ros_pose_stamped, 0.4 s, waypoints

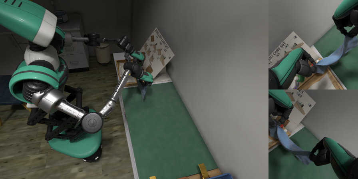R 598 -139 185, 1 1 -100, 99 13 2, 0, tips 16 39 123, 16 54 124, 6 45 63, -10 43 56, -22 42 51. L 598 36 186, 1 0 -100, -99 16 -1, 0, tips 15 -39 123, 17 -53 124, 6 -45 62, -10 -43 56, -22 -42 51. Base. Camera 359 -718 863, 18 62 -76, 97 -23 5
right_pose: {position: {x: 0.5976, y: -0.1386, z: 0.1849}, orientation: {x: 0.659, y: 0.753, z: 0.007, w: 0.003}}
right_gripper: {position: 0.0000}
right_thumb: {thumb_x: 0.0157, thumb_y: 0.0394, thumb_z: 0.1233}
right_index: {index_x: 0.0164, index_y: 0.0543, index_z: 0.1241}
right_middle: {middle_x: 0.0065, middle_y: 0.0452, middle_z: 0.0629}
right_ring: {ring_x: -0.0103, ring_y: 0.0430, ring_z: 0.0560}
right_little: {little_x: -0.0221, little_y: 0.0417, little_z: 0.0508}
left_pose: {position: {x: 0.5982, y: 0.0360, z: 0.1863}, orientation: {x: -0.649, y: 0.761, z: -0.005, w: 0.005}}
left_gripper: {position: 0.0000}
left_thumb: {thumb_x: 0.0149, thumb_y: -0.0385, thumb_z: 0.1235}
left_index: {index_x: 0.0171, index_y: -0.0527, index_z: 0.1244}
left_middle: {middle_x: 0.0064, middle_y: -0.0449, middle_z: 0.0625}
left_ring: {ring_x: -0.0103, ring_y: -0.0430, ring_z: 0.0563}
left_little: {little_x: -0.0220, little_y: -0.0416, little_z: 0.0512}
base: {forward: 0.0000, left: 0.0000, turn_left: 0.000}

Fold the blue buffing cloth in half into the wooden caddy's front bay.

right_pose: {position: {x: 0.6503, y: -0.2152, z: 0.1675}, orientation: {x: 0.658, y: 0.753, z: 0.005, w: 0.007}}
right_thumb: {thumb_x: 0.0160, thumb_y: 0.0487, thumb_z: 0.1202}
right_index: {index_x: 0.0176, index_y: 0.0459, index_z: 0.1209}
right_middle: {middle_x: 0.0064, middle_y: 0.0455, middle_z: 0.0636}
right_ring: {ring_x: -0.0103, ring_y: 0.0431, ring_z: 0.0562}
right_little: {little_x: -0.0218, little_y: 0.0417, little_z: 0.0507}
left_pose: {position: {x: 0.6507, y: -0.0408, z: 0.1696}, orientation: {x: -0.649, y: 0.761, z: -0.008, w: 0.006}}
left_thumb: {thumb_x: 0.0159, thumb_y: -0.0492, thumb_z: 0.1196}
left_index: {index_x: 0.0181, index_y: -0.0435, index_z: 0.1208}
left_middle: {middle_x: 0.0064, middle_y: -0.0449, middle_z: 0.0624}
left_ring: {ring_x: -0.0104, ring_y: -0.0432, ring_z: 0.0560}
left_little: {little_x: -0.0212, little_y: -0.0408, little_z: 0.0518}
